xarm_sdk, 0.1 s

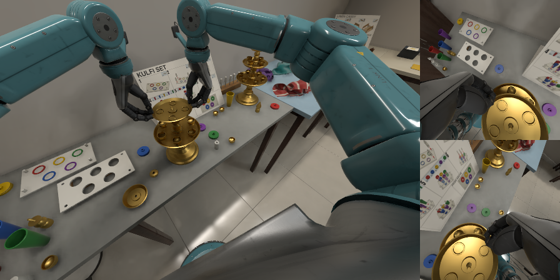R 544 -135 252, 0 62 -78, -2 -78 -62, 0, tips 17 54 118, 24 65 125, 6 65 124. L 546 -16 252, 0 -62 -78, 0 -78 62, 0, tips 17 -56 117, 24 -64 125, 7 -65 124. Base. Head -24 50. Camera 142 -32 530, 59 -27 -76, -41 -91 0
right.set_servo_cartesian([543.9, -134.5, 252.4, -141.6, 0.5, -1.1])
right.set_gripper_position(0)
right.move_thumb(16.6, 54.5, 118.5)
right.move_index(24.0, 65.4, 125.4)
right.move_middle(6.3, 64.5, 124.5)
left.set_servo_cartesian([546.1, -15.7, 251.6, 141.7, 0.2, 0.0])
left.set_gripper_position(0)
left.move_thumb(16.7, -56.5, 117.5)
left.move_index(23.6, -64.4, 125.1)
left.move_middle(6.7, -65.2, 124.3)
base.move(0.0, 0.0, 0.0)
head.move(-24.4, 49.6)

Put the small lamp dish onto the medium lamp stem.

right.set_servo_cartesian([542.2, -125.9, 243.6, -140.6, 0.3, -0.5])
right.move_thumb(16.6, 56.2, 117.7)
right.move_index(22.7, 55.1, 122.5)
right.move_middle(5.7, 55.1, 121.3)
left.set_servo_cartesian([543.2, -24.5, 243.8, 140.7, 0.1, -0.5])
left.move_thumb(16.8, -56.8, 117.4)
left.move_index(22.8, -54.9, 122.8)
left.move_middle(6.2, -57.7, 122.3)
base.move(0.2, 0.0, 0.0)
